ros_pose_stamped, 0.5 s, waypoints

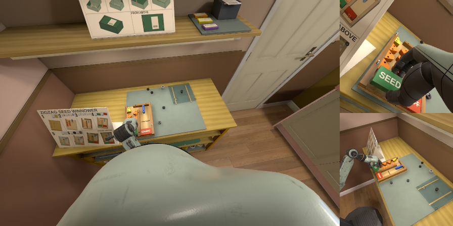R 501 110 93, 0 1 -100, 98 -17 0, 43, tips 19 23 149, 31 85 150, 8 86 150, -13 52 68. Base. Head -20 57. Camera 96 -25 830, 52 -19 -84, -34 -94 0
pose: {position: {x: 0.5007, y: 0.1104, z: 0.0934}, orientation: {x: -0.766, y: -0.642, z: -0.003, w: 0.005}}
gripper: {position: 0.0428}
thumb: {thumb_x: 0.0195, thumb_y: 0.0234, thumb_z: 0.1486}
index: {index_x: 0.0307, index_y: 0.0850, index_z: 0.1499}
middle: {middle_x: 0.0082, middle_y: 0.0855, middle_z: 0.1496}
ring: {ring_x: -0.0134, ring_y: 0.0520, ring_z: 0.0678}
base: {forward: 0.0000, left: 0.0000, turn_left: 0.000}
head: {pan: -0.350, tilt: 0.990}

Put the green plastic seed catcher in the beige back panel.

pose: {position: {x: 0.5028, y: 0.1093, z: 0.0890}, orientation: {x: -0.769, y: -0.640, z: -0.005, w: 0.001}}
gripper: {position: 0.0278}
thumb: {thumb_x: 0.0206, thumb_y: 0.0390, thumb_z: 0.1457}
index: {index_x: 0.0298, index_y: 0.0761, index_z: 0.1482}
middle: {middle_x: 0.0074, middle_y: 0.0781, middle_z: 0.1471}
ring: {ring_x: -0.0133, ring_y: 0.0520, ring_z: 0.0679}
